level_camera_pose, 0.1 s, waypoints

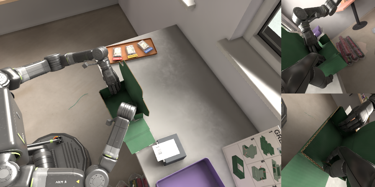R -25 1028 431, 38 91 -15, -34 29 89, 39, tips 20 43 123, 21 56 121, 2 138 115, -16 133 108, -28 100 105. L -162 1023 613, 7 99 -13, -46 14 88, 27, tips 15 -33 123, 21 -75 125, 5 -74 125, -13 -74 122, -27 -78 109. Base. Camera 1817, 1 87 50, 100 -1 0
R494757358538591485466529589039t500500500i500500500m500500500r500500500l500500500 L460756403507599487454514588027t500500500i500500500m500500500r500500500l500500500 B500500500

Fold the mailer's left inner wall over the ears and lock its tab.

R493760357538591482466532588023t502522490i500489496m503498501 L459756403506599487454514588046t500513501i500492500m499495500r500497500
